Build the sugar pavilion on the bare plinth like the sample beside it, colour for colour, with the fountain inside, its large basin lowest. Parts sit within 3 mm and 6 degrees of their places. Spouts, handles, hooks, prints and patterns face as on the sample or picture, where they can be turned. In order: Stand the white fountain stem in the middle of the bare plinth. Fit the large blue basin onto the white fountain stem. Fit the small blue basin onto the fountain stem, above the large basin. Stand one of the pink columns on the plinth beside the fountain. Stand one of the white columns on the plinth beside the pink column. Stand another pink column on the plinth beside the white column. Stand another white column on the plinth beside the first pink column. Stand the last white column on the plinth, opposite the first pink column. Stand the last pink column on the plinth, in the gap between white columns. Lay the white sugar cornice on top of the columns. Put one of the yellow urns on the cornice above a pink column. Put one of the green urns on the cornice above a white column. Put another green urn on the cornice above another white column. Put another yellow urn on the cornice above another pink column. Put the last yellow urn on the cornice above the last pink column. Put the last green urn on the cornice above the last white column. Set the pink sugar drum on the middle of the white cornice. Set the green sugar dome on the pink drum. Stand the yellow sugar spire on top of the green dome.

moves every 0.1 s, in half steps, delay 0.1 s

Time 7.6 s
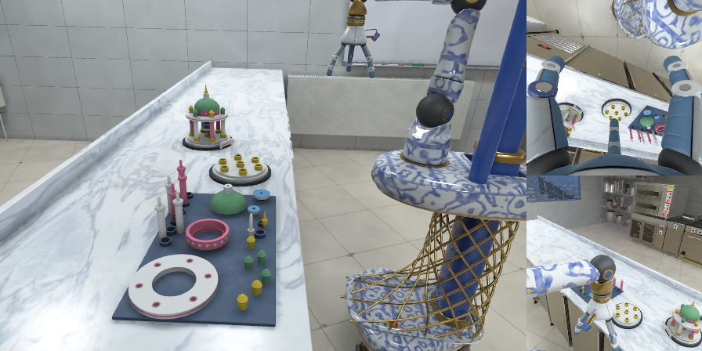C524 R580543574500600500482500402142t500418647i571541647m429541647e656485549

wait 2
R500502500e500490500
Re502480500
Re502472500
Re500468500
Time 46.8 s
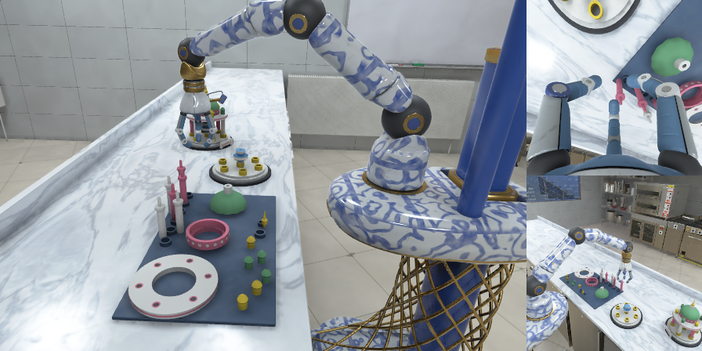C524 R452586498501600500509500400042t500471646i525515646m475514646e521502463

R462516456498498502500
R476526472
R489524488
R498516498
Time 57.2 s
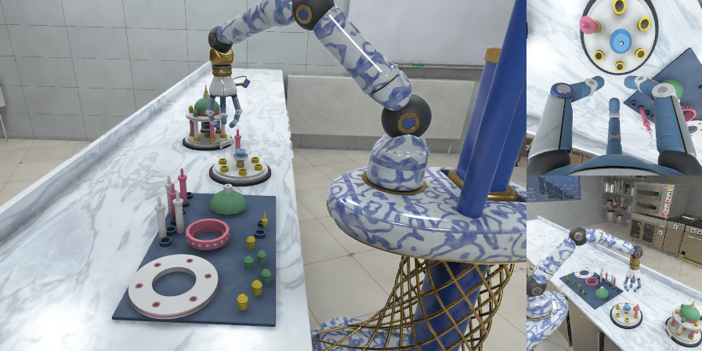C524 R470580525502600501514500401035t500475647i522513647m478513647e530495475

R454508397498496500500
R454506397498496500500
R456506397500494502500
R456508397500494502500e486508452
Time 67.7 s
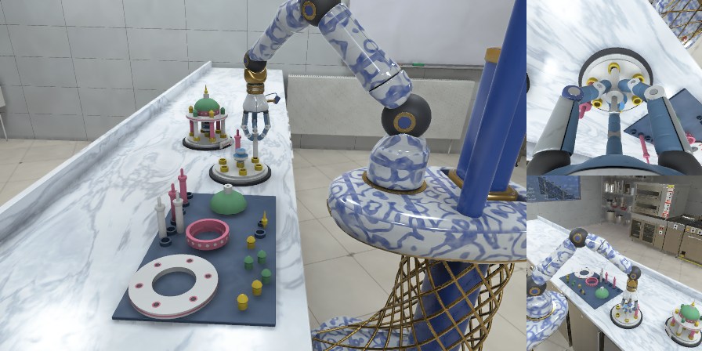C524 R498596546502600499508499400014t500486646i513508646m486508646e535493487

hold
R502502500502500502500
R502504500502500502500
R500506500
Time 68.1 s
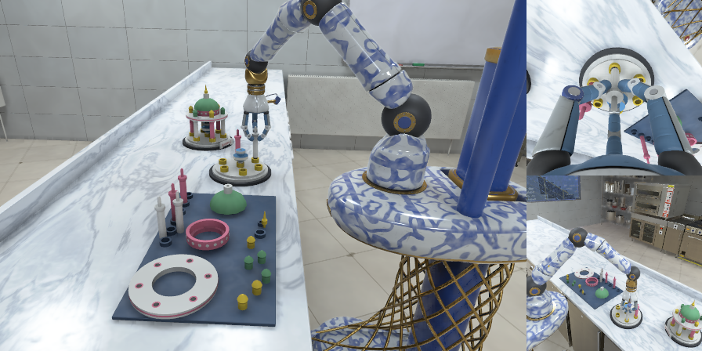C524 R498597547500600500508500400014t500486646i513508646m486508646e536493486

R500508500
R500510500
R500510500
R500510500
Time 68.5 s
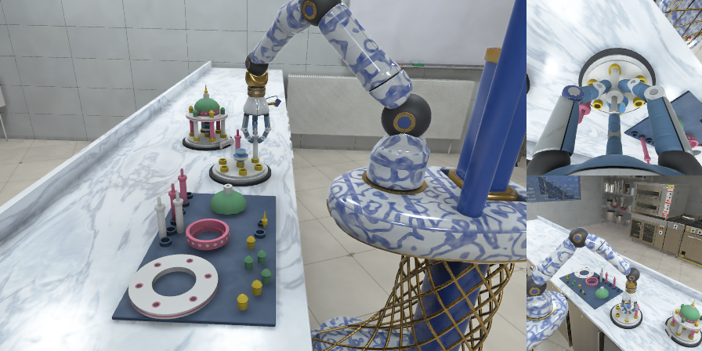C524 R498599546500600500508500400014t500486646i513508646m486508646e535494487

R500510500
R500508500
R500506500
R502504500
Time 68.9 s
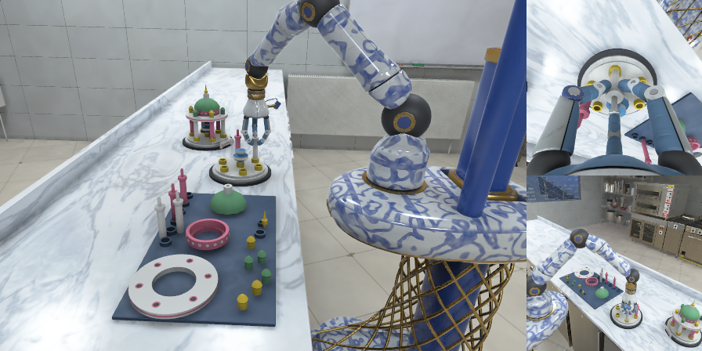C524 R498601546500600500508500400014t500486646i513508646m486508646e535494487

R502504500
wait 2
Rt500502499i497498499m503499499
Rt500499500i499500500m501500500
Ri501501500m499500500
Rt500498500i502501500m498501500
Rt500498500i502501500m498501500
Rt500497500i503501500m497502500
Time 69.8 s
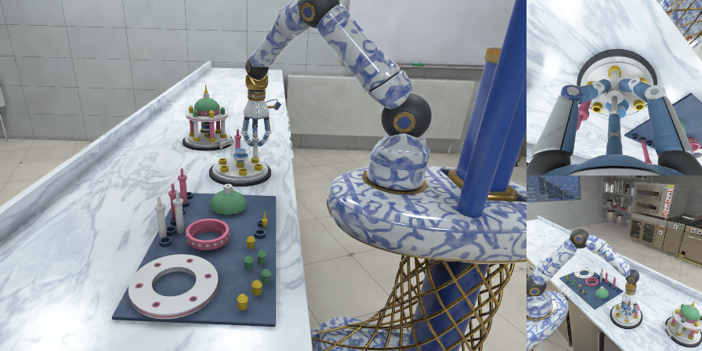C524 R498601546500600500508500400017t500485647i514509647m485509646e535494488

Rt500491500i507504500m493504500
Rt500491500i507504500
hold
hold
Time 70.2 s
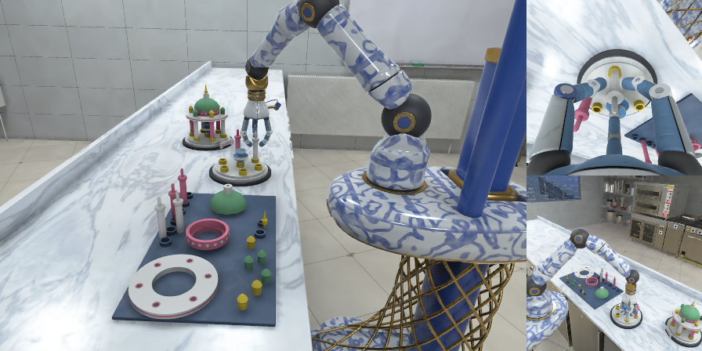C524 R498601547500600500508500400032t500476647i521512647m479512646e535494488

hold
hold
R500492500
R500480500
R497458495
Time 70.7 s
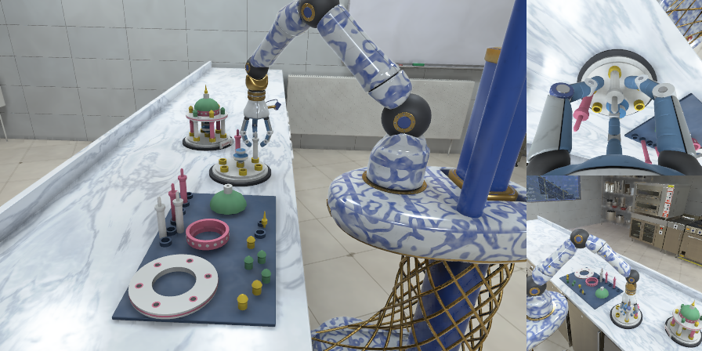C524 R498600547500600500508500400035t500474647i522513647m478513647e535494487

R490434486
R476428466
R459440442
R446460422500498500500e497486449
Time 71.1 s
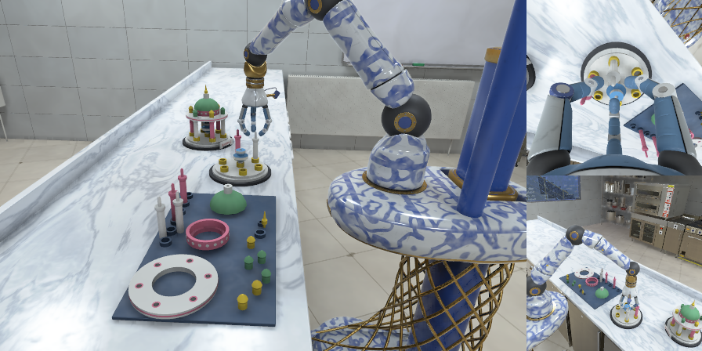C524 R495587542499600501508501400035t500474647i522513647m478513647e539488481

R440484411
R438498409
R436502406
R436502406498498500500
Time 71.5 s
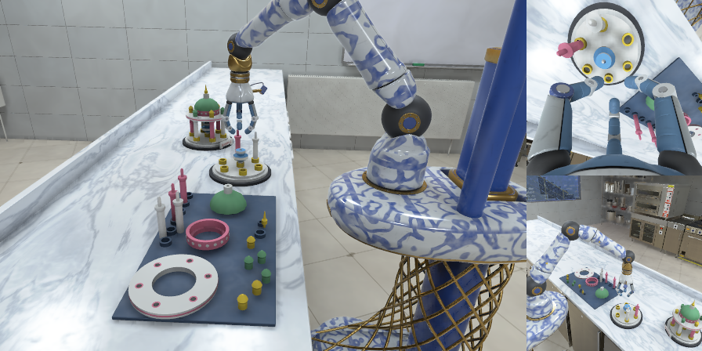C524 R482584523500600501509501400035t500474647i522513647m478513647e536488471

R438502409
R438502409500498500500
R436500406500498500500
R438500407e473522460
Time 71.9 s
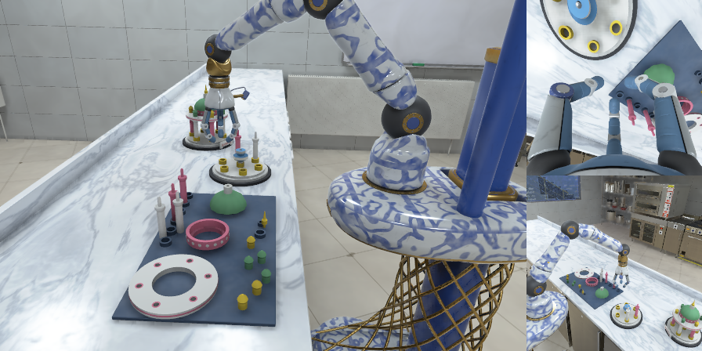C524 R468584503500600501510501401035t500474647i522513647m478513647e532490463

R438502409e471524460
R438502411e471528464
R441502415498498500500
R451510427
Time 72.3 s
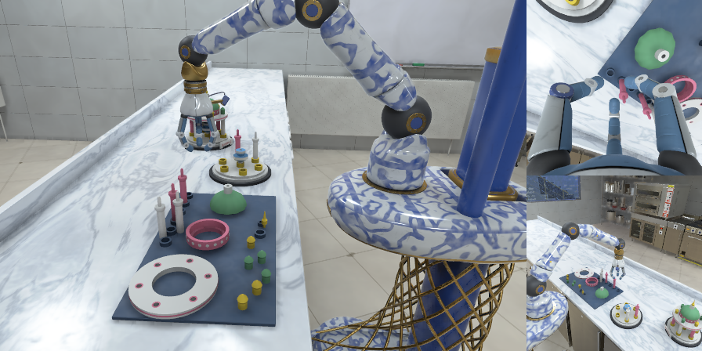C524 R455584484501600501511501401035t500474647i522513647m478513647e526496455

R465524447
R478530471500500502500
R489526488
R499516496
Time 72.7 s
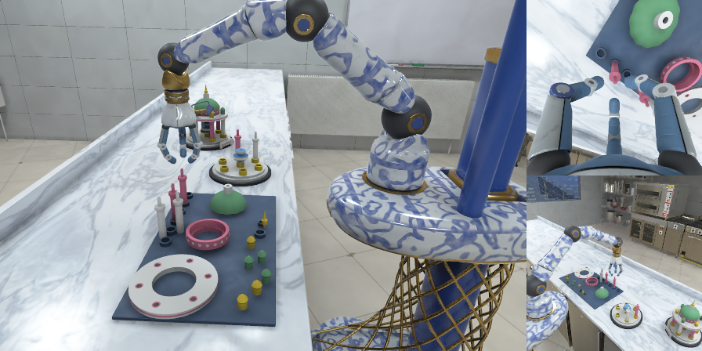C524 R448589474501600500511500401035t500474647i522513647m478513647e522501453

hold
R500502500
hold
hold
hold
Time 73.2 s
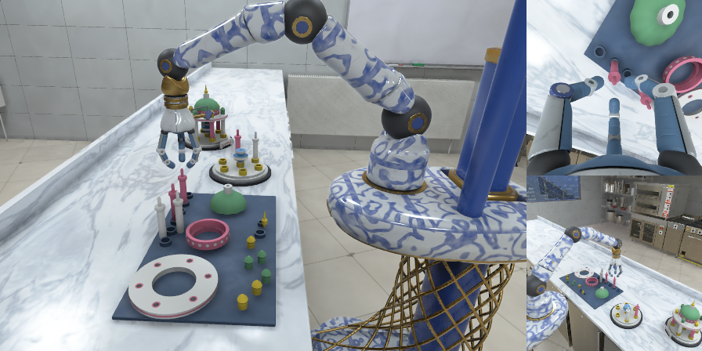C524 R448591474500600500511500401035t500474647i522513647m478513647e522501453

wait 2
R502510500
R502520500
R500534502
R500542502
R502546500
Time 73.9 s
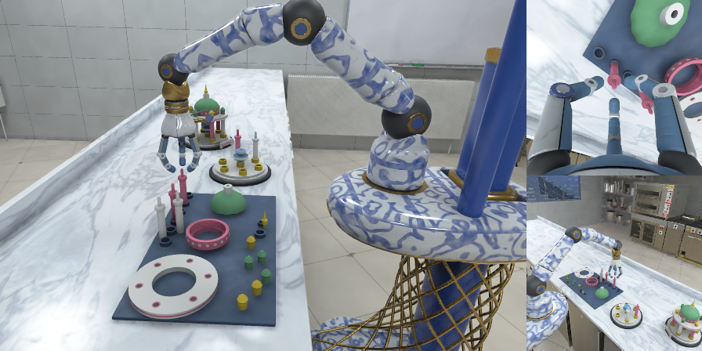C524 R448596474501600500511500401035t500474647i522513647m478513647e520504453

R502544500
R500532500
R500520500498498500500
R500510500
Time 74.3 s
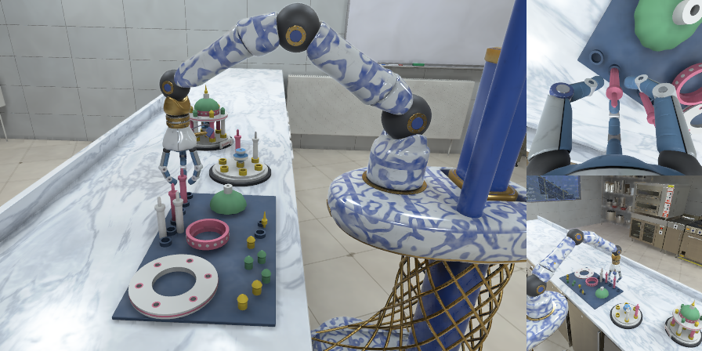C524 R448604474501600500511500401035t500474647i522513647m478513647e518506453

R500502500500500502500
hold
hold
Rt500503500i497498500m502499500
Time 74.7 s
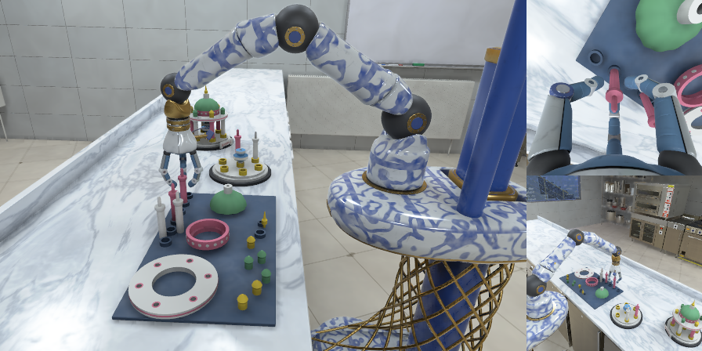C524 R448605474500600500512500401035t500474647i522513647m478513647e518506453

Rt500505500i495497500m504497500
Rt500505500
Rt500505500i495497500m504497500
Rt500505500i495497500m504498500
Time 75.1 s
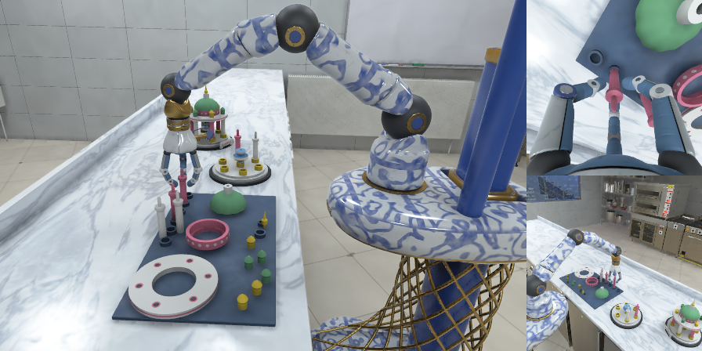C524 R448605474500600500512500401026t500479647i518510647m481511647e518506453

Rt500505500i495497500m504498500
Rt500505500i495497500m504498500
Rt500505500i495497500m504498500
Rt500501500i499499500m505497500
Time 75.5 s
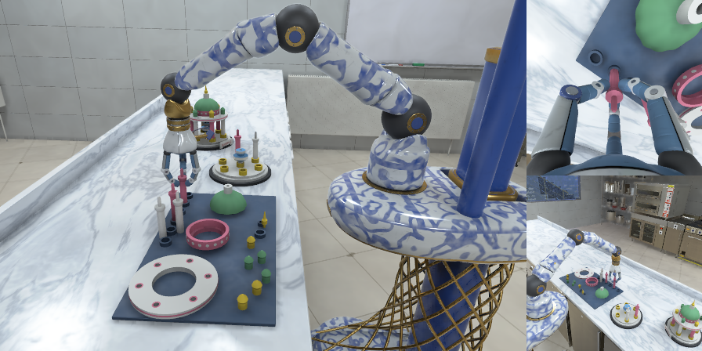C524 R448605474500600500512500401015t500485647i513507647m485509647e518506453

Rt500503498i496497497m504498498
Rt500505497i493496495m506497496
Rt500505498i494497497m504498497
Rt500503499i495498498
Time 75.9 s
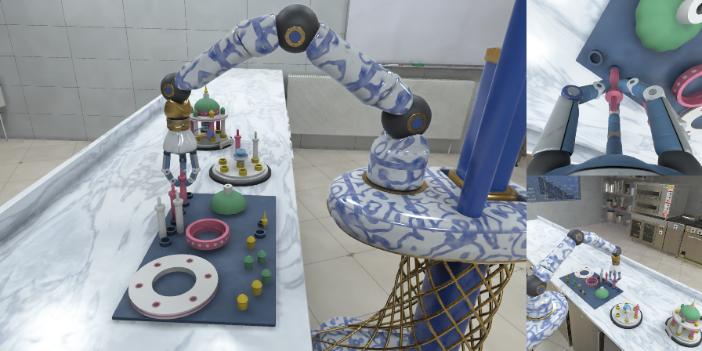C524 R448605474500600500512500401013t500486647i512507647m486508646e518506453

hold
hold
R500486502m504498498
R502472502
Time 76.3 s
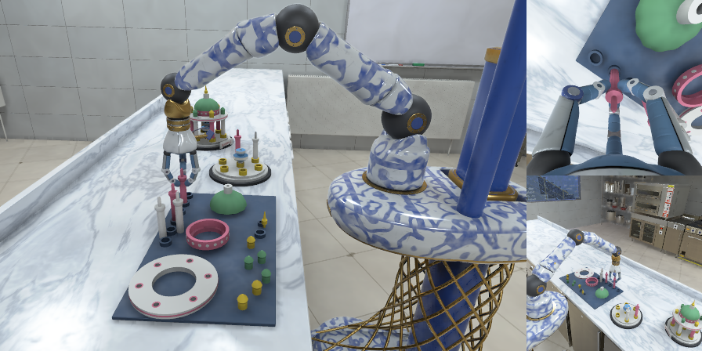C524 R448604474500600500512500401014t500486647i512507647m486508646e519506453

R514454514500502500500e516476498
R528442530500504500500
R550452551500508500500
R567474570500510500500
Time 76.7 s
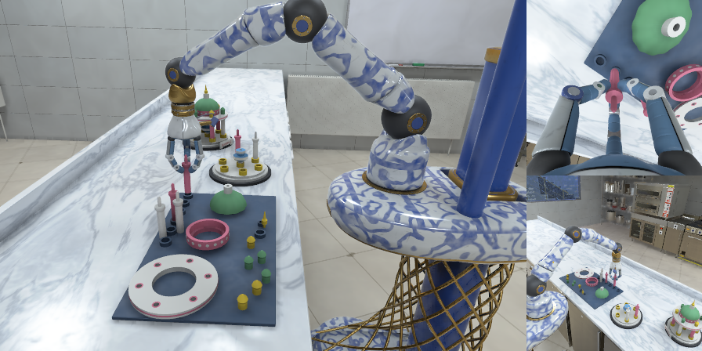C524 R454594480500600500509500400014t500486647i512507647m486508646e524498455

R574488579498512500500i496496498
R574490581498512498500
R574490581500514498500t500504498
R574490579500514500500i494496497m505497498e531474524
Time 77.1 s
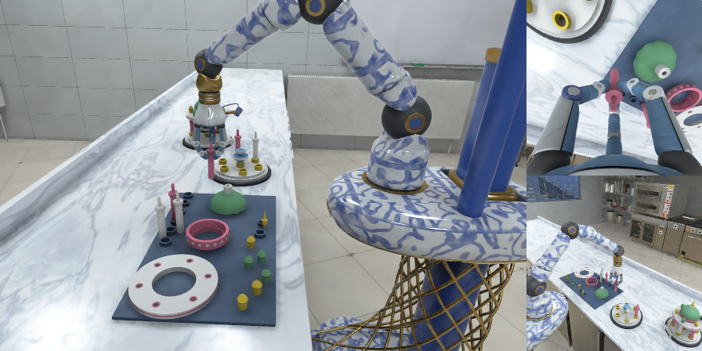C524 R470592497499600499499499400014t500486647i512507647m486508646e532490462

R576490579500512500500
R576490581500512498500
R576492581500514498500
R574492579500514500500
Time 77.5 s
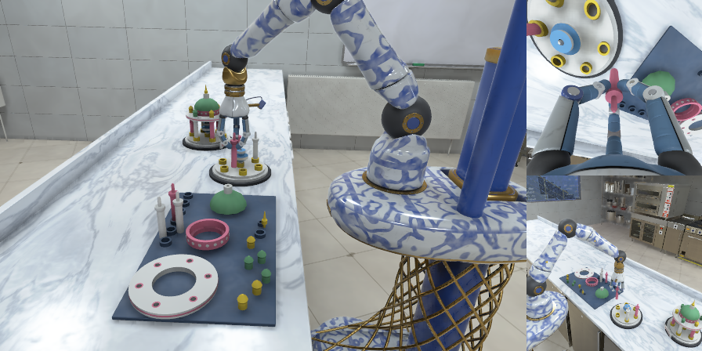C524 R486590514499600499490498401013t500486647i512507647m486508646e539486468

R572492577500512500500
R565496569500510498500
R548512551500508498500
R530528532500506500500
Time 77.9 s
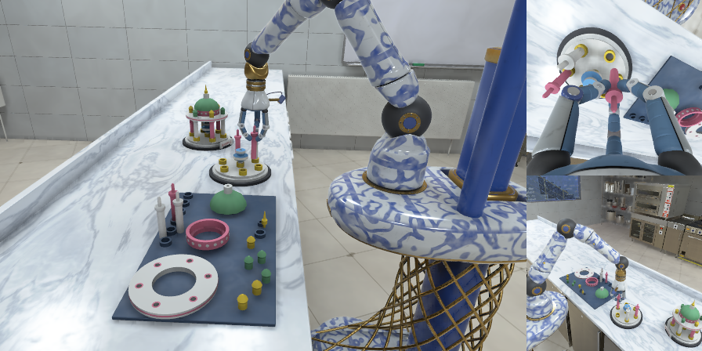C524 R499590528499600498482498402013t500486647i512507647m486508646e543484475

R514530516
R505524507
hold
hold
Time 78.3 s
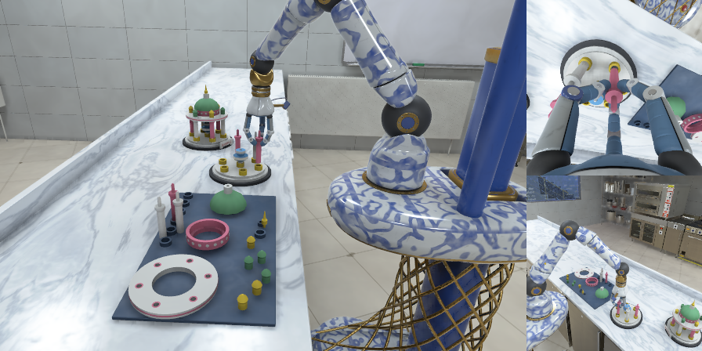C524 R501595530499600498481498402013t500486647i512507647m486508646e541486477

R500500500502500500500
Re495502493
hold
hold
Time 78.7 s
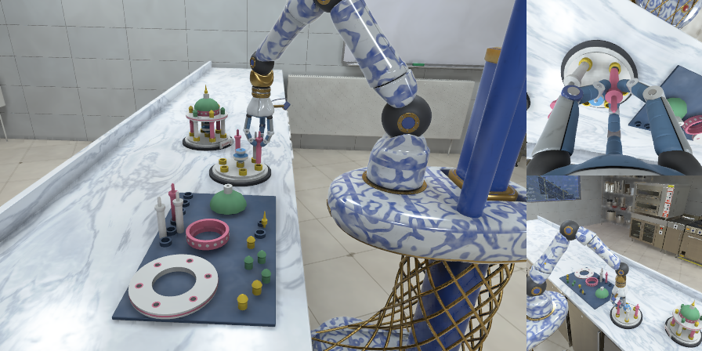C524 R501595530499600499481499402013t500486647i512507647m486508646e540486476

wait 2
R500500498500500498500
R500502498
R498504498503500496500
R498506498
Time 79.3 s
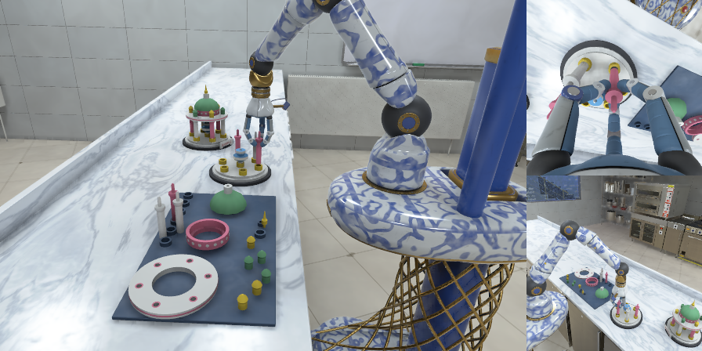C524 R501596530500600499481499402013t500486647i512507647m486508646e540486475

R498506498
R500508500
R500510500
R500510500
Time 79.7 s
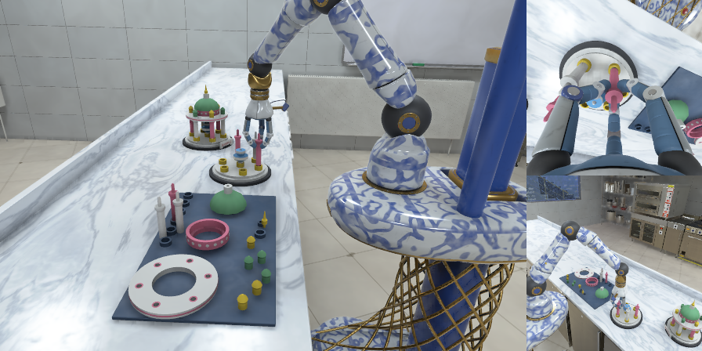C524 R501597530501600500481500402013t500486647i512507647m486508646e539487476

R500508500
R502508500
R502510500
R500510500
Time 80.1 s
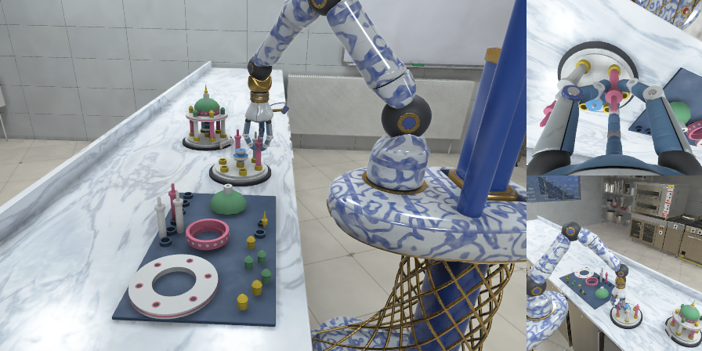C524 R501599530501600500481500402013t500486647i512507647m486508646e538488476

R500506500
R500504500
hold
hold
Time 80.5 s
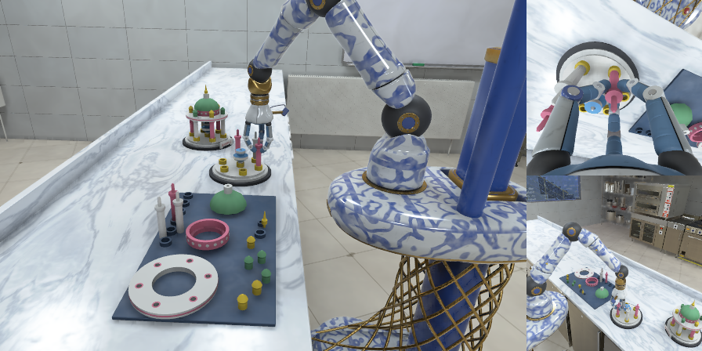C524 R501601530501600500481500402014t500485646i513507647m486508646e537488477

Ri496497498m504498498
Rt500501499i499499499m501499499
Rt500499500i501500500m499500500
Rt500499500i501501500m499501500
Rt500498500i502501500m498501500
Rt500497500i502501500m498501500
Rt500494500i506503500m495503500
Rt500492500i508505500m493504500
Rt500493500m495503500
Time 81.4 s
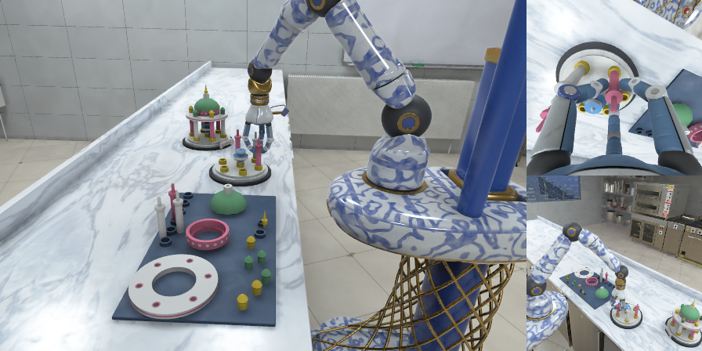C524 R501601530501600500481500402024t500480647i517509647m482510646e537488477

hold
hold
hold
R500498500
R500488500
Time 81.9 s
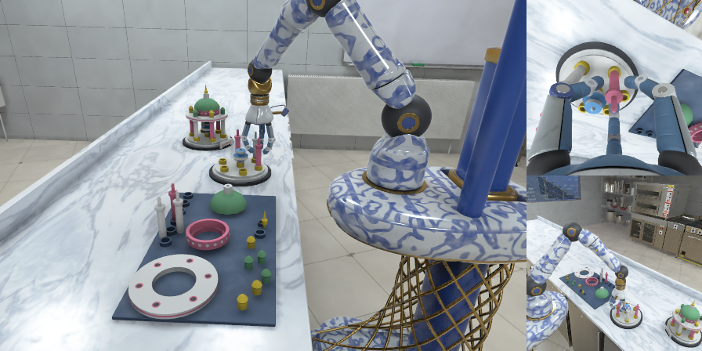C524 R501601530501600500481500402035t500474647i522513647m478512647e537488477

R500472498
R497448494500502500500
R492428487500504500500
R482422467500506500500
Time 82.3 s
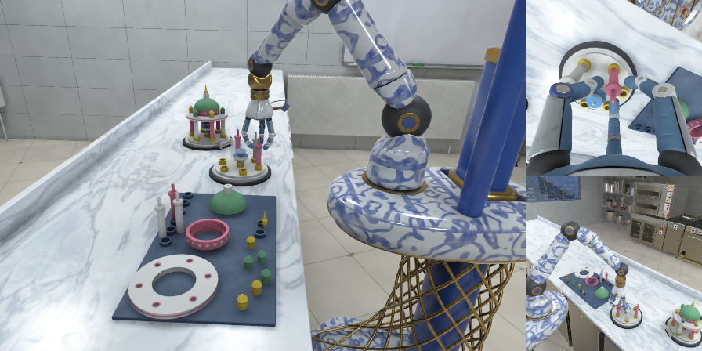C524 R500593529501600500480500402035t500474647i522513647m478512647e542484474

R471428446500510500500
R458450424498514500500e512486453
R452476411498516498500
R448496406500518498500
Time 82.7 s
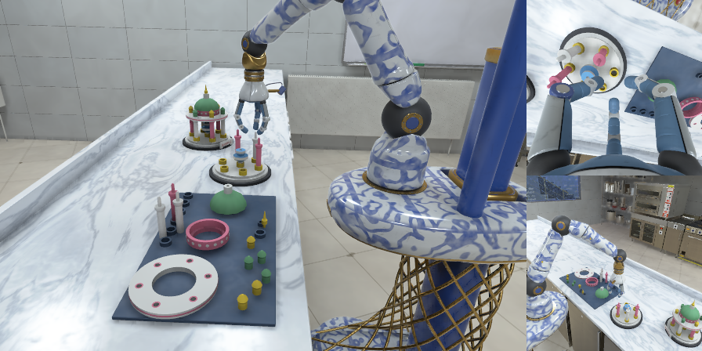C524 R494580516501600500472500404035t500474647i522513647m478512647e546481464

R450504406500518500500
R450506406498518502500
R448506406498518502500
R448506406500516500500
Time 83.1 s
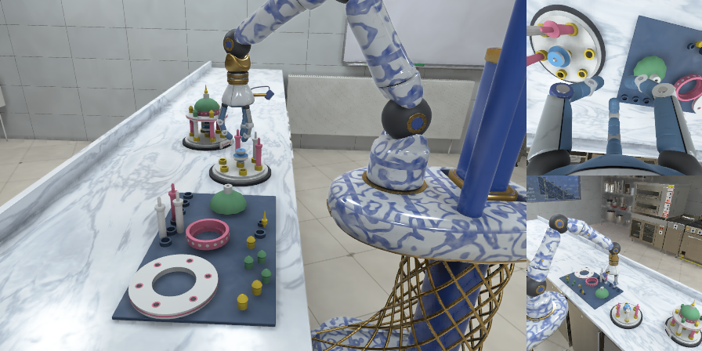C524 R483581496501600500459500409035t500474647i522513647m478512647e544482456

R451506404500516500500
R451506404500518502500e480518455
R450508406498518502500
R448506406498518500500
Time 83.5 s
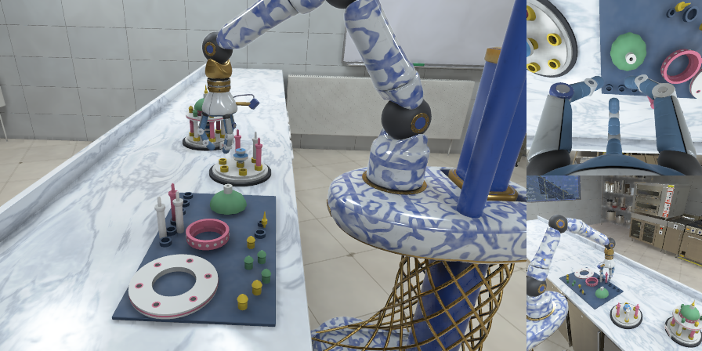C524 R472582476501600500448501415035t500474647i522513647m478512647e539486447

R448506406500518500500
R451506404500518502500
R450506406500516502500
R453508413498516502500
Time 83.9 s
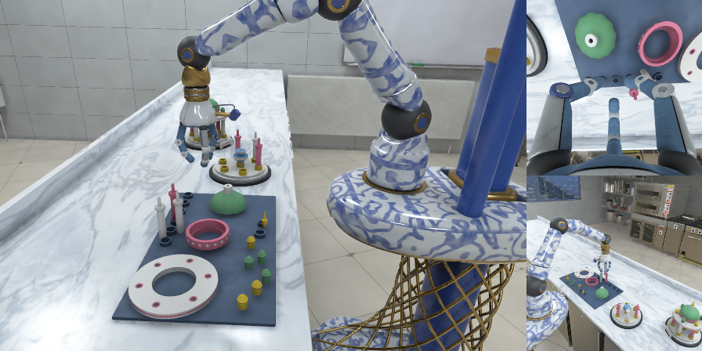C524 R461583456501600500437501422035t500474647i522513647m478512647e534492439

R457512419498514502500e475538462
R468520439500510502500
R479530461500506500500
R490530483498504500500
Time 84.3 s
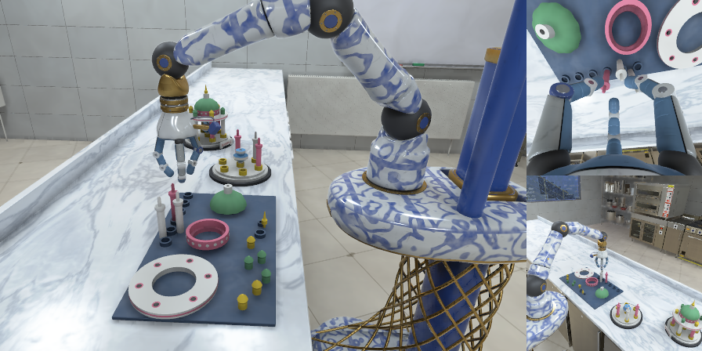C524 R453587441501600500430501428035t500474647i522513647m478512647e529499432

R497522495
R500510500500502502500
hold
hold
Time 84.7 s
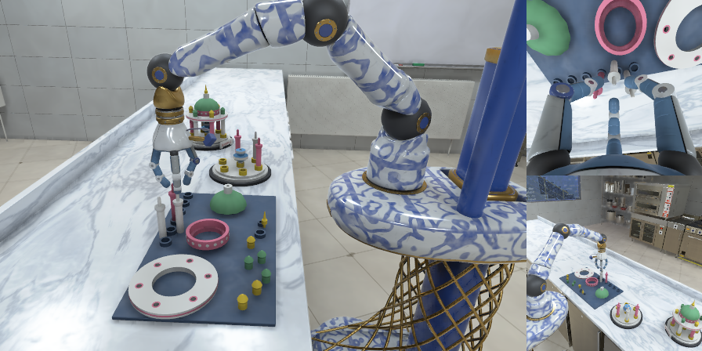C524 R452591439501600500429500430035t500474647i522513647m478512647e528501432

hold
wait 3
R500510500
R500522500
R502536502
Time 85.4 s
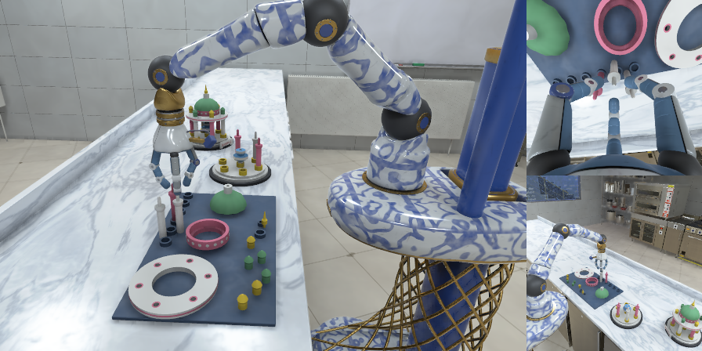C524 R452593439501600500429500430035t500474647i522513647m478512647e528501432

R502542502500498500500
R500544502
R500542500
R500532500
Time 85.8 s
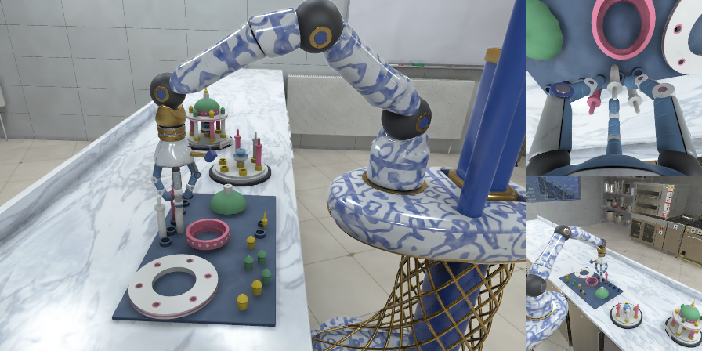C524 R452602440501600500430501429035t500474647i522513647m478512647e525505431

R500520500
R500510500
hold
hold
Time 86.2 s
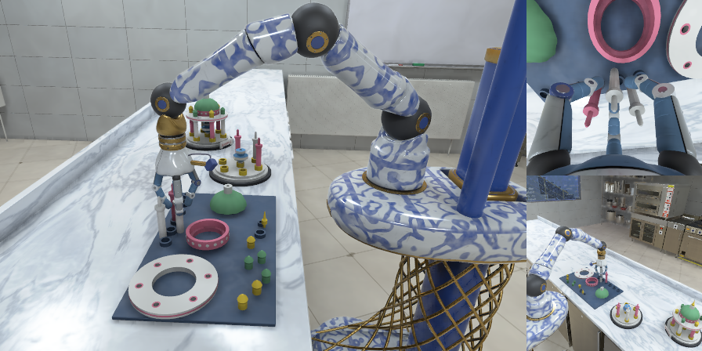C524 R452605440501600500429500429035t500474647i522513647m478512647e524506431

hold
Rt500505500i495497500m504498500
hold
Rt500505500i495497500m504498500
Rt500505500i495497500m504498500
Rt500505500i495497500m504498500
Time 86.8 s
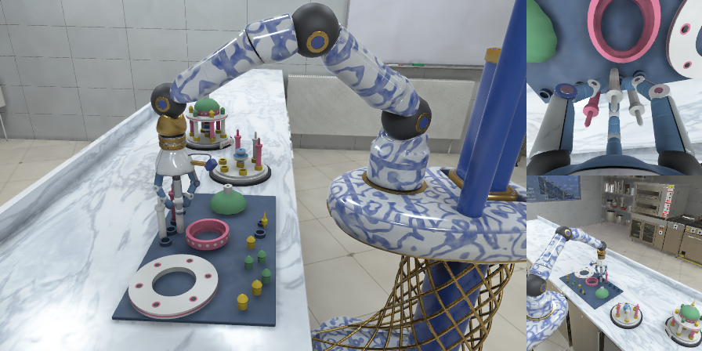C524 R452605440501600500429500429025t500480647i517510647m482510647e524506431

Rt500505500i495497500m504498500
Rt500505500i495497499m504498500
Rt500505500i495497499m504498500
Rt500501499i498499499m501499499
